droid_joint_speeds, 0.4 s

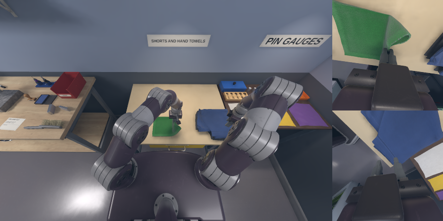R joints 38 30 31 89 0 30 -99, 376 -439 1004, 0 0 -100, 87 -50 0, 35. L joints -34 55 26 68 0 30 34, 448 -70 904, 1 0 -100, 0 -100 0, 5. Torso joints 835. Base. Head 0 56. Camera 14 -3 1699, 56 0 -83, 0 -100 0

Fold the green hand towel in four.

[0.00, 0.00, 0.00, 0.00, 0.00, 0.00, 0.00, 0.63, 0.33, -0.35, 0.24, 0.32, 0.62, -0.30, -0.90, 1.00, 0.000, 0.000, 0.000, 0.000, 0.00, 0.00]
